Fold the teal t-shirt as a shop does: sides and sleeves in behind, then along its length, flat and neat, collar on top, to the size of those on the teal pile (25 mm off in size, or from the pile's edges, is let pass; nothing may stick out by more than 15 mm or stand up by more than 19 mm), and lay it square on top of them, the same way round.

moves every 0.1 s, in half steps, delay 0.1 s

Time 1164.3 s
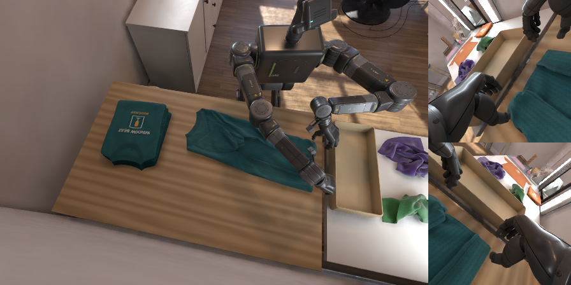C566 R613746307498600500600502491046t515516624i521578626m504577626r487578622l473580609e546698370 L627746358499600501421498561056t515489625i521418626m504418626r488417622l473416609e683687385

R502520504500504504500 L502520504502498504500e504498503
R502522504500506504500 L500520504503498505500e502496504
R502522504500506504500 L500522504505496504500e501498502
R500524504501506506500 L500524504505496504500e501500502
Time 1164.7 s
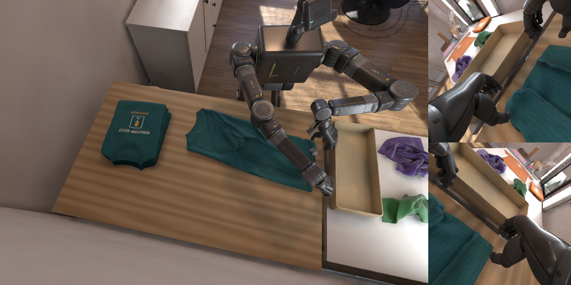C566 R614750308495600501599505487046t515516624i521578626m504577626r487578622l473580609e548699370 L627750359496600503420495560056t515489625i521418626m504418626r488417622l473416609e684687385

R500524504500506504500 L499524503504496503500
R500524504499504503500 L499524503502498504500
R497526504 L499524503501498502500
R497522504 L498522501
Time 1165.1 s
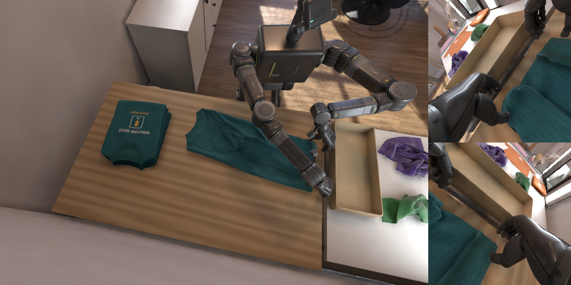C566 R614756308492600501598508484046t515516624i521578626m504577626r487578622l473580609e550702371 L627756359493600505419491558056t515489625i521418626m504418626r488417622l473416609e684688386

R496518502 L498520501
R496518502 L498518501
R499516503 L498514501
R497510504 L499512503
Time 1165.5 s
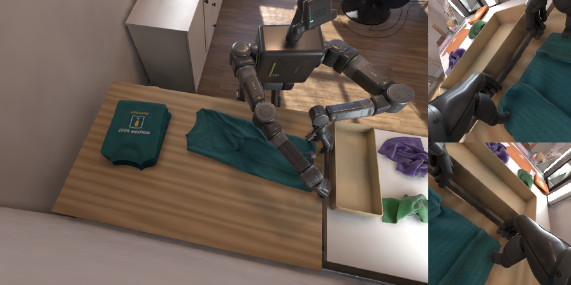C566 R614761308492600501598508484046t515516624i521578626m504577626r487578622l473580609e551704372 L627761359493600505419491557056t515489625i521418626m504418626r488417622l473416609e684691385

R498504505
hold
hold
hold
hold
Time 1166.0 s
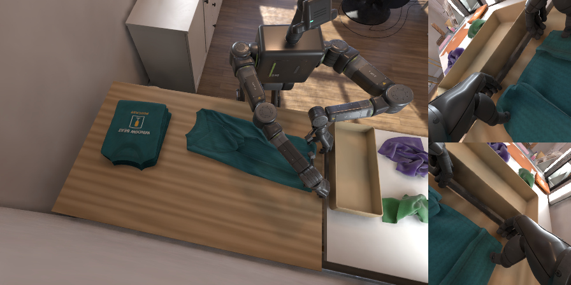C566 R614762308492600501598508484046t515516624i521578626m504577626r487578622l473580609e551705372 L627762359493600505419491557056t515489625i521418626m504418626r488417622l473416609e684692385

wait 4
R497500504 L496502502
R496504502 L496506502
R497508504 L498508501
R497506504 L499508503
R497502504
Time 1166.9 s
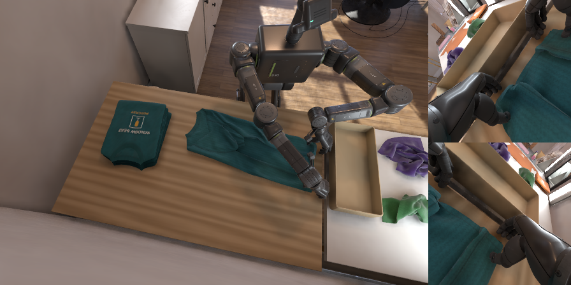C566 R614764308492600501598508484046t515516624i521578626m504577626r487578622l473580609e552706372 L627763359493600505419491557056t515489625i521418626m504418626r488417622l473416609e684693385

Lm500499500
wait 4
Ri500499500
hold
Lm500499500
Lt500500499
hold
hold
R495502503501500502500t500504500i500496500m500496500r500496500l500496500 L497502504t500496500i500504500m500504500r500504500l500504500
R493502504500500504500t500505500i500495500m500495500r500495500l500494500 L496504505501500502500t500494501i500505500m500505500r500505500l500505500
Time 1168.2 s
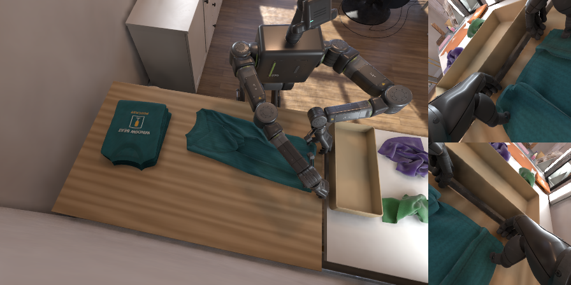C566 R614764308492600501598508484046t515516624i521577625m504577625r487578622l473580609e552706373 L627764359493600505418492557056t515489624i521418625m504418625r488417622l473416609e684693385

R491502505t500505500m500495500r500495500 L494504506504500503500m500505500r500505500l500505500
R488502504500500504500t500504500i500495500m500495500r500495500l500495500 L490504507t500495500m500505500r500505500l500505500
R488504502501500506500t500504500i500495500m500495500r500495500l500495500 L490504507504502503500t500496500i500505500m500505500r500505500l500505500
R488504504t500504500i500495500m500495500r500495500l500495500 L492504506505502504500t500496500i500505500m500505500r500506500l499505500
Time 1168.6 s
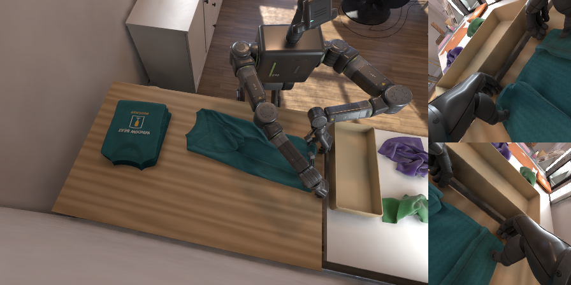C566 R614764308490600501598510484036t515521624i521574625m504571625r487572622l473574609e552706373 L627764359492600505418491557048t515484625i521419625m504423625r488423622l473422609e683694385

R488504504500500504500t500504500i500494500m500495500r500494500l500495500 L492504506t500496500i500505500m500505500r500506500l499505500
R488504502500500504500t500504500i500494500m500495500r500494500l500495500 L490506507504500503500t500496500m500505500r500506500l500505500
R488504502501500506500t500504500i500494500m500494500r500494500l500495500 L491506509504500503500t500496500i500505500m500505500r500506500l500505500
R488504504t500504500i500494500m500494500r500494500l500495500 L493506508505500504500t500496500i500505500m500505500r500506500l500505500
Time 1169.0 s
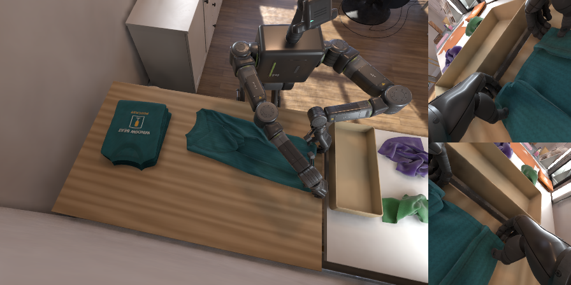C566 R613764308488599502598512484026t515526624i521569626m504565626r487565622l472567609e552706373 L626764360491599506419489557039t515479624i521420626m504430625r488431622l472428609e683694384

R488502504500500504500t500505500i500494500m500494500r500494500l500495500 L493506508t500496500m500505500r500506500l500505500
R488502502500500504500t500505500i500494500m500494500r500494500l500495500 L491506509505502504500t500495500m500505500r500506500l500505500
R488502502t500505500i500494500m500494500r500494500l500495500 L489506510505502504500t500495500m500505500r500506500l500505500
R490500503t500505500i500494500m500494500r500494500l500495500 L490506507t500495500i500505500m500505500r500506500l500505500
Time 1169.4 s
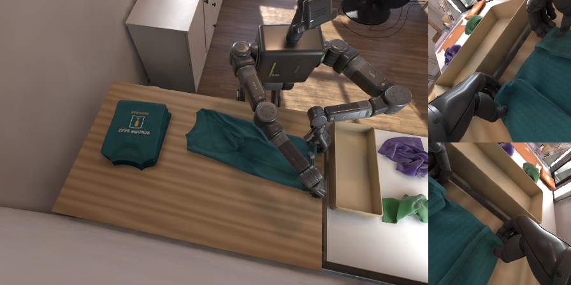C566 R611764308486599503598515484014t515531625i521562626m504558626r487557622l472561609e552705372 L625763361489599507419487557032t515475625i521420626m504436625r488438622l472434609e684694385

R490500503t500505500i500494500m500494500r500494500l500495500 L490506507t500495500i500501500m500505500r500506499l500505500
R490500503t499506500i500493500m500493500r500494500l500495500 L491506509504500503500t500495500m500505500r500506499l500505500
Rt499506499i500493499m500494499r500495499l500495500 L491506509t500495500m500505500r500506500l500505500
Rt499506500i500492499l501495500 L491506509t500495500i500501500m500506500l500505500
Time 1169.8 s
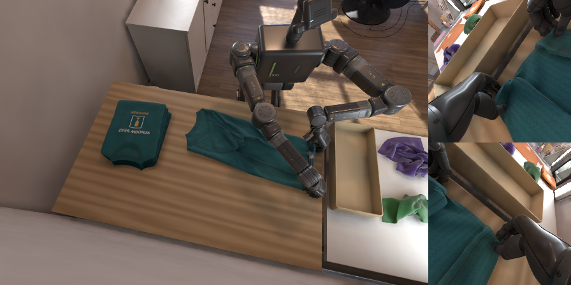C566 R610764309485599503598515484002t516536625i521555626m504550626r487550622l472554609e550705372 L624763361488599507419486557024t515469625i521419625m504442626r488446621l472441609e683694384

Ri500493498l501496500 L491506509t500494500i500501500m500506500r500505500l500505500
Rt501516495i499491497m501494497 L491504509t500494499i499500500m500506499r500504500l500505500e496498497
Rt503530487i498484493m502490495 Lt500493499m500507499l500505500e496496497
Rt505540479i497478490m502487493 Lt500493499i500501500m500507499l500504500
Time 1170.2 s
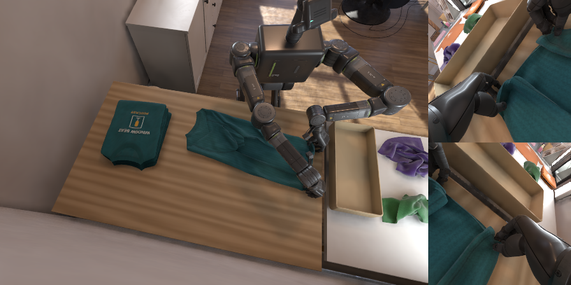C566 R609764309485599503597516484000t515537626i522552626m503549627r487547621l473549609e549705372 L623763362488599507419486557019t515465625i521416625m504447627r488451622l472447609e682694384

Rt504539479 Li500501500
Ri493481491 Lt500494499i500501500
Ri496479490 L497506504t500490497i500505500m501506497r500488500l500490500
Lt502477490i500513499m501510495l500488500
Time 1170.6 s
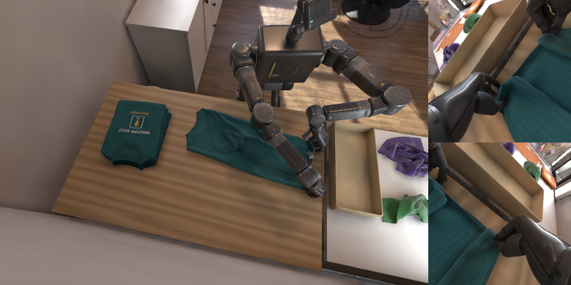C566 R609764309485599503597516484000t514540625i522551626m503549627r487547621l473549609e549706371 L622763362488599508419486557015t515462625i521415625m504450627r488453622l472451609e682693384

Lt504465482i500520498m501513493
Lt504465481i499519498m502514492
Li499512498r500500499l500499500
Lt498480488r500501500l500501500
